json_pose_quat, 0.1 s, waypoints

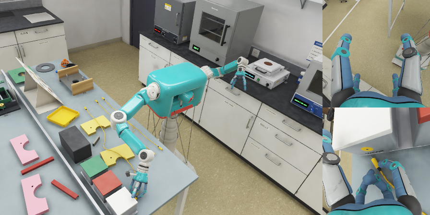R 548 -668 23, 44 -55 -71, -46 54 -70, 67, tips 0 -98 105, 15 0 123, 0 -17 79, -15 0 123. L 240 449 189, 51 -59 -62, -43 -80 40, 126, tips 0 73 123, 73 0 123, 0 -73 123, -73 0 123. Base. Camera 1181 -1077 1214, -61 50 -61, 58 81 8
{"right": {"position": [0.548, -0.668, 0.023], "rotation": [0.124, -0.315, 0.870, -0.359], "gripper": 0.067, "thumb": [0.000, -0.098, 0.105], "index": [0.015, 0.000, 0.123], "middle": [0.000, -0.017, 0.079], "ring": [-0.015, 0.000, 0.123]}, "left": {"position": [0.240, 0.449, 0.189], "rotation": [0.280, 0.890, -0.140, 0.332], "gripper": 0.126, "thumb": [0.000, 0.073, 0.123], "index": [0.073, 0.000, 0.123], "middle": [0.000, -0.073, 0.123], "ring": [-0.073, 0.000, 0.123]}, "base": [0.000, 0.000, 0.000]}

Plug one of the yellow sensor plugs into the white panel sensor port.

{"right": {"position": [0.549, -0.670, 0.022], "rotation": [0.124, -0.313, 0.870, -0.360], "gripper": 0.066}, "left": {"position": [0.240, 0.448, 0.189]}}
